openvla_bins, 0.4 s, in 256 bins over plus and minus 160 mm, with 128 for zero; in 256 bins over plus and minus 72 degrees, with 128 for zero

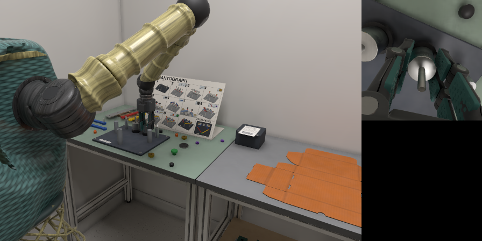R -174 31 1394, -3 94 34, 91 17 -37, 33. Base. Camera 563, 3 -94 -34

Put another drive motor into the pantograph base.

129 129 128 128 128 128 106 128 128 128
